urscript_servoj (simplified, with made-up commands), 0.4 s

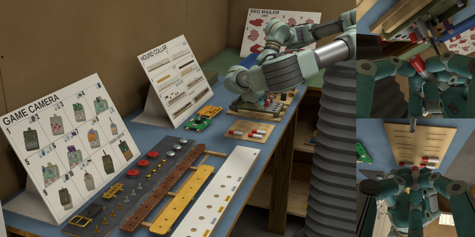R joints 64 20 -71 116 -137 85 92, 418 88 138, 8 58 -81, -89 40 20, 8, tips 0 -13 146, 10 6 147, -10 6 146. L joints 74 54 -99 105 -54 50 -9, 412 101 110, -15 -85 -50, 98 -18 0, 7, tips 0 21 133, 6 -4 132, -5 -3 132. Torso joints 423. Base. Camera 70 1642 663, 37 -85 -38, -92 -40 0
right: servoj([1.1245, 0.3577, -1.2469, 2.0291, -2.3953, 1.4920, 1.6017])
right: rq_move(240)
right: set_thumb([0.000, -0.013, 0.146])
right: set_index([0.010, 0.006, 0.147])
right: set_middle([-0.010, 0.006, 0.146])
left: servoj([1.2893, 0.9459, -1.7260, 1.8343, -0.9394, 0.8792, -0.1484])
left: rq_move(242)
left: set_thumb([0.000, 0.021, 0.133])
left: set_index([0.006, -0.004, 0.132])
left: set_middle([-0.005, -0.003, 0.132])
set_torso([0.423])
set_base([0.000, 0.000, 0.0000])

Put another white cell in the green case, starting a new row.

right: rq_move(255)
right: set_thumb([0.000, -0.001, 0.140])
right: set_index([-0.006, -0.004, 0.136])
right: set_middle([0.006, -0.003, 0.136])
left: servoj([1.2878, 0.9462, -1.7253, 1.8334, -0.9384, 0.8793, -0.1506])
left: rq_move(219)
left: set_thumb([0.000, 0.029, 0.132])
left: set_index([0.015, -0.009, 0.132])
left: set_middle([-0.016, -0.009, 0.132])
set_base([0.000, 0.000, 0.0001])
